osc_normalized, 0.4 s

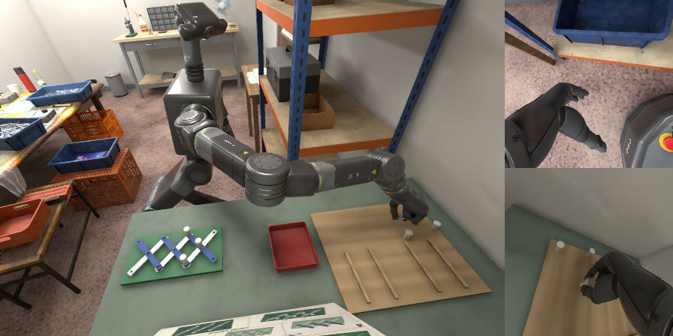R 642 -436 894, 0 0 -100, 96 -30 0, 2, tips 15 34 124, 16 59 125, 7 44 69, -10 41 62, -21 39 56. L 103 400 347, -26 -48 -84, -57 -62 54, 96, tips 15 12 123, 21 -106 124, 4 -106 125, -13 -107 122, -28 -104 102. Base. Camera 223 -848 1472, -2 76 -65, 100 -3 -6

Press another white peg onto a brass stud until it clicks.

[-0.221, 0.170, 0.217, -0.009, -0.037, 0.066, 1.00, 0.000, 0.000, 0.000, -0.004, 0.006, 0.001, 0.000, 0.000, 0.000, 0.000, 0.000, 0.000, -0.002, 0.007, -0.005, 0.000, 0.000, 0.000, 0.000, 0.000, 0.000, -1.00, 0.000, 0.000, 0.000, 0.000, 0.000, 0.000, 0.000, 0.000, 0.000, 0.000, 0.000, 0.000, 0.000, 0.000, 0.000, 0.000, 0.000, 0.000]
